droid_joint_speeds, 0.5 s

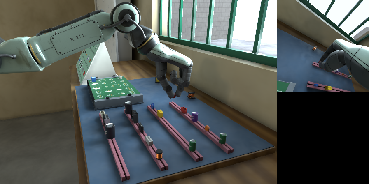R joints -2 25 84 -3 -66 5, 770 30 68, 10 1 -99, 99 -6 10, 0, tips 20 46 148, 22 68 150, 8 53 79, -13 50 70. Torso joints 696. Base. Camera 551 -527 291, 18 92 -35, 98 -19 -2

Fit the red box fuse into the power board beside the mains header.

[-0.36, -0.27, 0.45, -0.22, -0.09, 0.28, 1.00, 0.000, 0.000, 0.000, 0.000, 0.000, 0.000, 0.000, 0.000, 0.000, 0.000, 0.000, 0.000, 0.000, 0.000, 0.000, 0.000]
